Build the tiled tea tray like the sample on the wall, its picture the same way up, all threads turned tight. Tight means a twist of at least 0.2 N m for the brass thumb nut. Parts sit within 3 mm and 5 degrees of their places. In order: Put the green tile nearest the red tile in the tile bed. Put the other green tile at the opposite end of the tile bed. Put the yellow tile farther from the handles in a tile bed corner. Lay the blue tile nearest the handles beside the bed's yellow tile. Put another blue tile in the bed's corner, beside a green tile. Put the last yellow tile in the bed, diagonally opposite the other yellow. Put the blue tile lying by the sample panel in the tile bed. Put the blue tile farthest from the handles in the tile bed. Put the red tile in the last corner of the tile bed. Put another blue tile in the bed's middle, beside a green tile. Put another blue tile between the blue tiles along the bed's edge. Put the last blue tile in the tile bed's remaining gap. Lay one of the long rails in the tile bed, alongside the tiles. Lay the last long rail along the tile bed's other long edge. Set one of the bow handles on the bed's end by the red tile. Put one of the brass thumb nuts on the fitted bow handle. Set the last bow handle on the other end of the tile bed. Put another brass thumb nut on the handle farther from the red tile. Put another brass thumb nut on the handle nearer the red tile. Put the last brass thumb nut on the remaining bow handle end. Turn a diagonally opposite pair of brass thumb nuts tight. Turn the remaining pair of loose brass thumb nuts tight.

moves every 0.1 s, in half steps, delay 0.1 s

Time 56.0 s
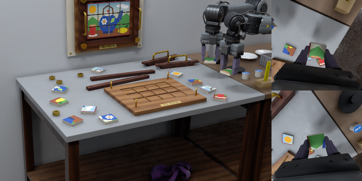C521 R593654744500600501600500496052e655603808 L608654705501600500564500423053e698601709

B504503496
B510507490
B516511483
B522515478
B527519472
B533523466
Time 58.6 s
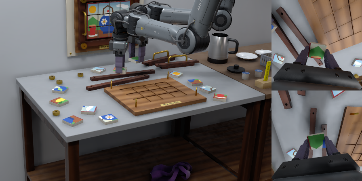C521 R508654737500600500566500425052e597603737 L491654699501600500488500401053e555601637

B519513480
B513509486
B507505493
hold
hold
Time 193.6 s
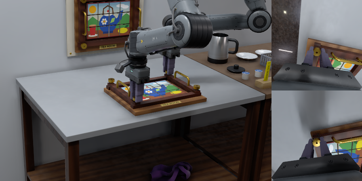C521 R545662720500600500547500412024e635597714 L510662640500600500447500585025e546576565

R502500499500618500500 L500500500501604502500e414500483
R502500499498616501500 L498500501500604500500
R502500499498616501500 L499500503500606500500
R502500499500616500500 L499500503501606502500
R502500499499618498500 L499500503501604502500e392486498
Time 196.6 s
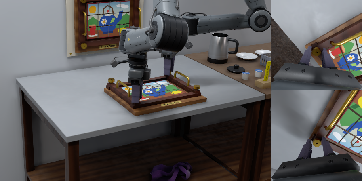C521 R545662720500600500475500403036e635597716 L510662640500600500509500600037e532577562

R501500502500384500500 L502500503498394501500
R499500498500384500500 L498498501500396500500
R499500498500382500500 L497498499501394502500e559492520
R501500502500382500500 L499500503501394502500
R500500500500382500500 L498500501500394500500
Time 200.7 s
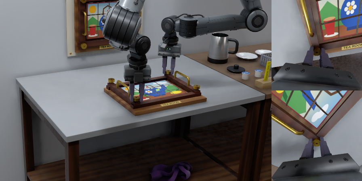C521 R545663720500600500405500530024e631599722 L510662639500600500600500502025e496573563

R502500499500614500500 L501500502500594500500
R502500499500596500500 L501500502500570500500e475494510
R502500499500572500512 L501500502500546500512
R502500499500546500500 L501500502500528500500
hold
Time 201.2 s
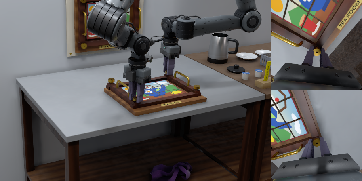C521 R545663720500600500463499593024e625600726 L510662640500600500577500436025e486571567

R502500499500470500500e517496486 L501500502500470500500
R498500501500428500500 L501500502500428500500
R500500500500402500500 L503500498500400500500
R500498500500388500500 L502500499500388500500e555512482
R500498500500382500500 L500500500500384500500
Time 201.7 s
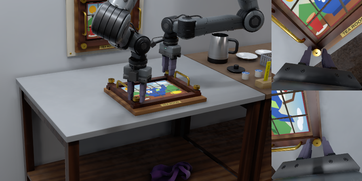C521 R545663720500600500436500577036e629599723 L510662640500600500595500469037e490572565

R501500502500382500500 L501500502500382500500e577514482
R500500500500384500500 L498500501500382500500
R499500498500384500500 L500500500500382500500e597512490
R500500500500384500500 L500500500500384500500
R500500500500384500500 L500500500498384501500e609508501
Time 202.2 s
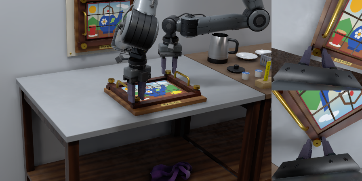C521 R545663720500600501403500475036e633598720 L510662640501600500569499572037e513576561

R500500500500382500500 L499498503498384501500
R500500500500382500500 L499498503500384500500e603500513
R500500500500384500500 L498498501501384502500
R499500498500384500500 L497500499498384501500e572492514
R499500498500382500500 L498500501498384501500
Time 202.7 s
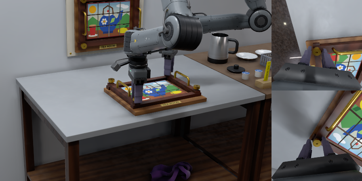C521 R545663720500600500480500402036e635597716 L510662640501600500465500594037e542576564

R501500502499382498500 L499500503500384500500
R500500500500382500500 L498498501501384502500
R499500498500382500500 L497498499498384501500
R500500500500384500500 L497500499498384501500e544498530
R499500503500386500500 L498500501500386500500
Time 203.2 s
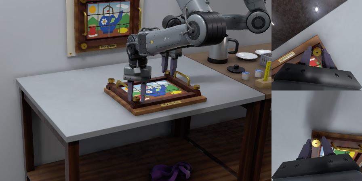C521 R545663720500600500580500440036e633598712 L510662640500600500400500510037e559575571

R501500502500396500500 L503500501500396500500
R500500500500412500464 L500500500498412501464
R498500497500448500500 L496500498498450501500
L496500498500484500500
R501500502500498500500
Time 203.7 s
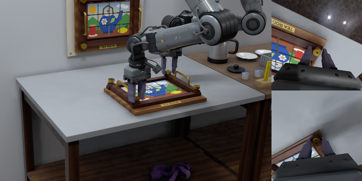C521 R545663720500600500598500520035e629599709 L510662640500600500428500431037e568576580

R501500502
hold
hold
hold
R501500502500516500500 L501500502501536502500
R501500502500536500500 L501500502501572502500
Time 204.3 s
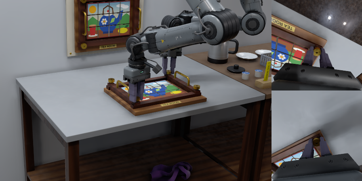C521 R545663720500600500598500521024e629599709 L510662640501600500428500430025e570575581

R501500502500566500500 L500500500500596500500
R501500502500590500500 L500500500500610500500
R501500502500604500500 L500500500500616500500
R501500502500610500500 L500500500500618500500
R503500501500610500500 L500500500500616500500
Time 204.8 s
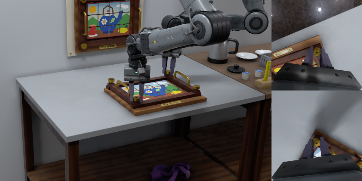C521 R545663720500600500590500456024e632598711 L510662640500600500401500514025e560575572

R503500501500610500500 L500500500501616502500
R503500501500612500500 L500500500501618502500
R503500501500612500500 L500500500500618500500e415508470
R503500501500612500500 L500500500500618500500e407506476
R503500501500612500500 L498500501501618502500e395502479
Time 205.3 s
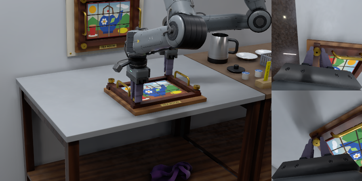C521 R545663720500600500507500400024e635597715 L510662640501600500469500595025e541577564

R504500499498612501500 L499500503501618502500
R503500498498612501500 L499500503501618502500
R503500498499612498500 L499500503500618500500e384490499
R503500498499610498500 L499500503500616500500
R503500498498610501500 L501500502500616500500e409486511
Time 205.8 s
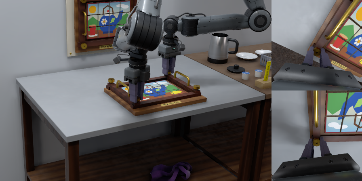C521 R545663720500600501423500437024e634598719 L510662640500600500564500577025e511576561

R503500498498610501500 L501500502500616500500
R502500499499608498500 L501500502500618500500e431488515
R501500502499602498500 L501500502502614499500
R503500501500576500500 L501500502502600499500
R501500497500548500500 L501500502500584500512
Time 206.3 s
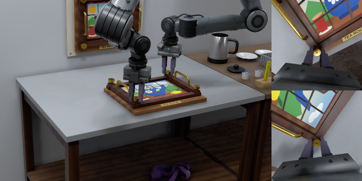C521 R545663720500600500409500542027e631599722 L510662640500600500594500466025e490572565

R502500499500528500500 L501500502500554500500
R503500501500516500500
R502500499500508500500 L501500502502470499500e517504493
L501500502500428500500
L503500498500402500500
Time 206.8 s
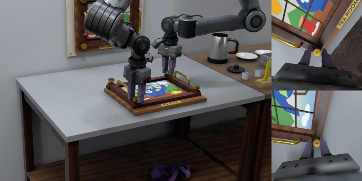C521 R545663720500600500424500564025e630599723 L510662640500600500578500438037e486571567

L500500500500388500500e553508482
L500500500500382500500
L503502501500382500500e575512483
L500500500500382500500
L502500499500382500500e594512490
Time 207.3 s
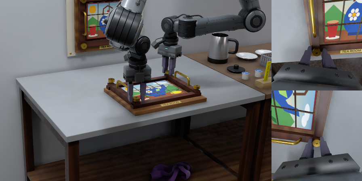C521 R545663720500600500424500565024e630599722 L510663640500600500593500536037e501574562

L500500500500384500500
L500500500498384501500e609510501
L499498503498382501500
L501498502500384500500e602498511
L500500500501384502500e587492514
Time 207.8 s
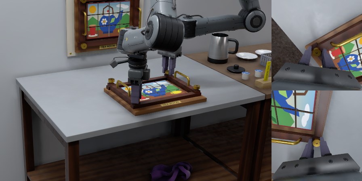C521 R545663720500600500424500565024e629599722 L510663640501600500519500598037e531577562

L500500500498384501500
L500498500498384501500
L498498501501384502500
L498500501501384502500
L500500500500384500500
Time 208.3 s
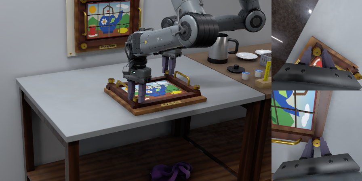C521 R545663720500600500424500565024e629600723 L510663640500600500414500550037e553576568

L500500500500384500500
L500500500498386501500
L500500500498396501500e530502530
L499500498500414500464
L502500499500450500500
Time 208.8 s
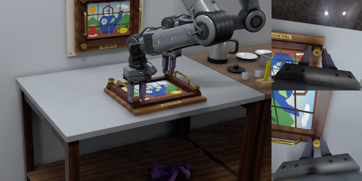C521 R545663720500600500424500565024e630599723 L510662640500600500415500448037e566575577

L499500498498484501500
hold
hold
L501500502500500500500
hold
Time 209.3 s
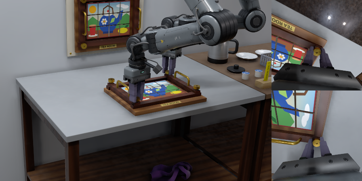C521 R545663720500600500424500565024e629599722 L510662640500600500429500429025e568576579

hold
R503500501499504498500 L501500502500544500500
R503500501499510498500 L501500502500586500500
R503500501500520500500 L500500500500606500500
R503500501500528500500 L500500500500616500500
R503500501500532500500 L500500500500618500500
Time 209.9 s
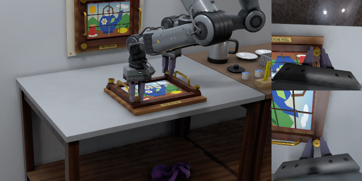C521 R545663720500600500428500570025e629599722 L510662640500600500403500474025e562575573

R502500499499534498500 L500500500500618500500
R502500499499534498500 L500500500500618500500
R502500499500534500500 L500500500500620500500
R502500499500534500500 L500500500500620500500
R502500499500532500500 L500500500500618500500
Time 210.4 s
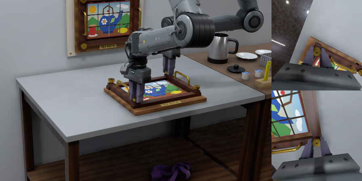C521 R545663720500600500452500588026e627600724 L510663640500600500435500576025e547576565

R502500499500532500500 L500500500500618500500e406506481
R502500499499532498500 L498500501500618500500
R502500499499532498500 L499500503500618500500e388498491
R502500499500528500500 L499500503500618500500e384492496
R502500499500520500500 L499500503500612500500e393490502
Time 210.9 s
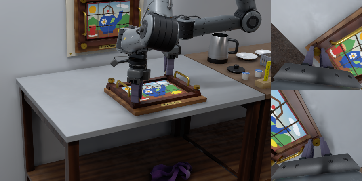C521 R545663720500600500481500598025e625600725 L510663640500600500539500592025e521577561

R502500499500512500500 L500502500500598500500
R500500500500506500500 L502500499500562500500e450492505
Re505500497 L502500499
L502500499500504500500
hold
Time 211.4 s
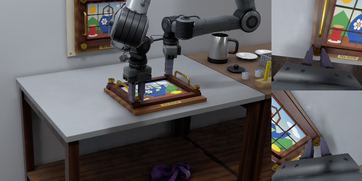C521 R545663720500600500491500600024e625600725 L510663640500600500589500546027e503574562

hold
hold
hold
R500500500500500500516 L502500499500500500514
hold
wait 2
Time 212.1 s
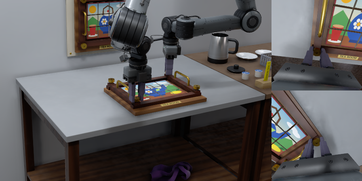C521 R545663720500600500492500600031e625600725 L510663640499600500589501545027e502574562

hold
L498500501
R500500500500492500500 L498500501500492500500
R502500499500478500500 L498500501500476500500
R502500499500454500500 L500500500500452500500
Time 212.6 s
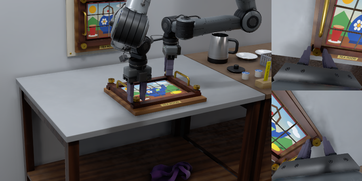C521 R545663720500600500489500599040e626600725 L510663640500600500588500547040e503574562

R500502500500424500500 L503500501500422500500e568510493
R500500500500404500500 L503500501500402500500
R502500499500396500500 L500500500500394500500e602508501
R501500502500394500500 L498500501500390500500
R500500500500394500500 L500500500500390500500e599500511
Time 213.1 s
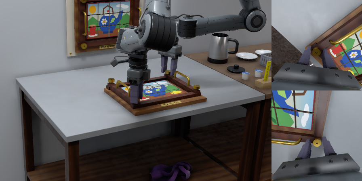C521 R545663720500600500419500559040e630599722 L510663640500600500522500598040e523577561

R500500500500394500500 L498500501501390502500
R500500500500394500500 L498498501499390503500
R497498499500392500500 L497498499498390501500
R500498500500392500500 L498500501500392500500
R501500502500392500500 L500500500500392500500
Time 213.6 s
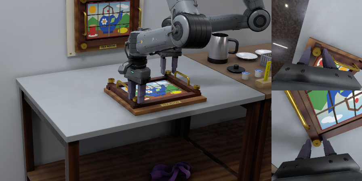C521 R545663720500600500404500471040e634598719 L510663640500600500433500574040e547576565

R500500500500394500500 L497500499500390500500e553496525
R499500498498394501500 L497500499500390500500e546496525
R499500498500392500500 L498500501498390501500e539498526
R500500500500392500500 L500500500498390501500
R499500503500392500500 L501500502500392500500
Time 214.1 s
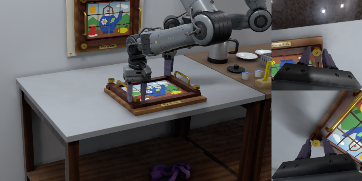C521 R545663720500600500485500401040e635597716 L510663640501600500405501468040e562575574

R499484498500394500500 L500494500500392500500
R500456500500394500500 L499482498498390501500
R502446499500400500500 L497468499498398501500
R502458492500412500500 L496454498498410501500
R503470491502420499500 L498448501500418500500
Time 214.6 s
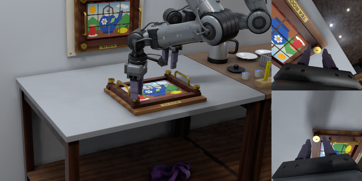C521 R545654720499600500574500433040e633597707 L510657640500600500477500403040e569576581

R514480474502414499500 L490462514500412500500e354532434
R528492452500402500500 L481482532500400500500e330548462
R536500439500400500500 L469496550499396498500e335552505
R541500432500402500500 L461500567499398498500e359550537
R541500429500402500500 L453500580500400500500e383548559
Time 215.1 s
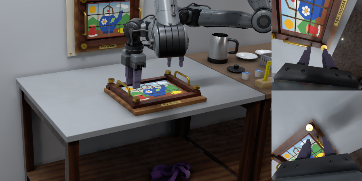C521 R552651708500600500599500515040e637595703 L505651648500600500562500422040e532585570

R544502422499400498500 L450500587500396500500
R546502418499396498500 L448500591500390500500
R547500416499394498500 L449498592502388499500e455538588
R545502419500396500500 L451500588502392499500e471532587
R544506422500402500500e485508539 L455504581500398500500e474526587
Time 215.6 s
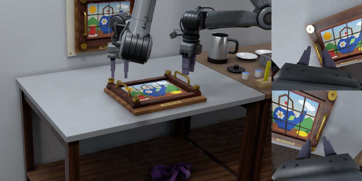C521 R564651686500600501542500591040e641594712 L491651672500600500599500511040e508596591

R535514438499420498500e477510552 L461512567500416500500e497520574
R522526461499450498500e467512551 L474524544500446500500
R514530478499474498500e469512540 L487528521500472500500
L494516506
L500504500501498502500
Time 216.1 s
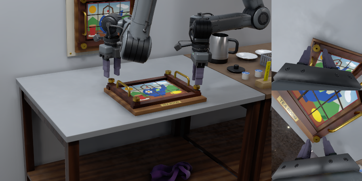C521 R571656674500600501489499599040e634597724 L484656685501600499578500563040e508601609

R500500500
hold
hold
hold
hold
hold
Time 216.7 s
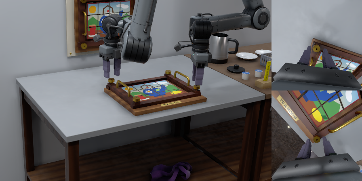C521 R571656674500600500490500599040e634598724 L484656685500600500578500563040e508602609

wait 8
R500512500 L498510501
R503524501 L498522501
R501528502 L500528500
R501524502500500500460 L500524500500500500460
R500514500 L502516499
